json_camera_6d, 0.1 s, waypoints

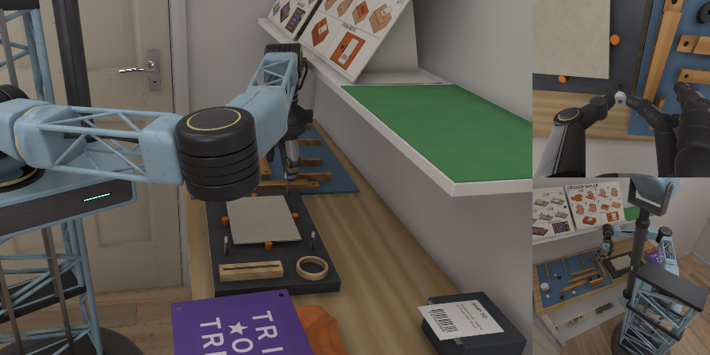R 58 -22 1207, 6 88 46, -20 -44 87, 16, tips 0 -23 176, 30 95 176, 0 17 178, -30 105 172. Base. Camera 621, 4 -89 -45
{"arm": {"position": [0.058, -0.022, 1.207], "rotation": [-0.978, 0.147, -0.147, -0.198, -0.443, 0.874], "gripper": 0.016, "thumb": [0.000, -0.023, 0.176], "index": [0.030, 0.095, 0.176], "middle": [0.000, 0.017, 0.178], "ring": [-0.030, 0.105, 0.172]}, "base": [0.000, 0.000, 0.000]}

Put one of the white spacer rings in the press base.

{"arm": {"position": [0.058, -0.020, 1.208], "rotation": [-0.976, 0.149, -0.160, -0.211, -0.447, 0.869], "gripper": 0.002, "thumb": [0.000, -0.015, 0.174], "index": [0.030, 0.095, 0.177], "middle": [0.000, 0.006, 0.174], "ring": [-0.030, 0.108, 0.170]}, "base": [0.000, 0.000, 0.001]}
